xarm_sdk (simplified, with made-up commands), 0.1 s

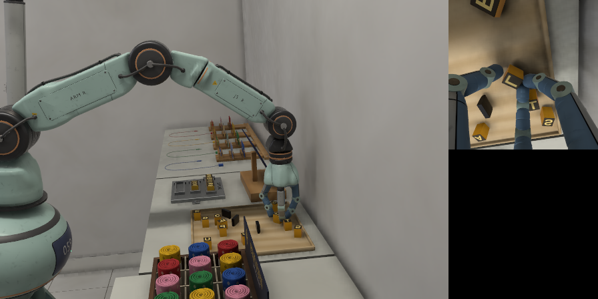R 625 16 829, 0 0 -100, 70 -71 0, 20, tips 0 -37 147, 7 4 147, -7 4 146. Base. Camera 403 -1138 1326, 6 96 -25, 99 -8 -6
arm.set_servo_cartesian([625.1, 16.4, 828.8, 179.9, -0.3, 44.7])
arm.set_gripper_position(119)
arm.move_thumb(0.0, -37.4, 146.6)
arm.move_index(7.3, 3.7, 146.7)
arm.move_middle(-7.5, 3.7, 146.4)
base.move(0.0, 0.0, 0.0)

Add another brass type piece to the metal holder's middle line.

arm.set_servo_cartesian([625.0, 16.4, 829.0, 179.9, -0.3, 44.8])
arm.move_thumb(0.0, -37.7, 146.5)
arm.move_index(6.4, 3.0, 146.6)
arm.move_middle(-6.9, 3.3, 146.3)
base.move(-0.1, 0.2, 0.0)
